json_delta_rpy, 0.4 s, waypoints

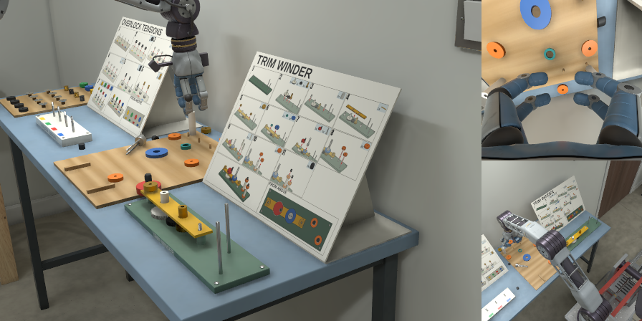R 341 -686 917, 0 -6 -100, 97 -24 2, 36, tips 18 -26 131, 18 26 130, -18 26 130, -18 -26 130. Base. Camera -1006 -37 1335, 81 -47 -35, -51 -86 -4

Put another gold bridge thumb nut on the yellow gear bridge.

{"arm": {"position": {"x": 67.0, "y": -44.0, "z": -28.8}, "rotation": {"roll": -1.3, "pitch": 0.6, "yaw": 19.2}, "grip": 0.29, "thumb": {"thumb_x": 0.0, "thumb_y": 0.2, "thumb_z": 0.0}, "index": {"index_x": 0.0, "index_y": 0.6, "index_z": 0.1}, "middle": {"middle_x": 0.0, "middle_y": 0.1, "middle_z": -0.1}, "ring": {"ring_x": 0.0, "ring_y": -0.1, "ring_z": -0.1}}, "base": {"forward": -0.6, "left": 0.1, "turn_left": 0.0}}
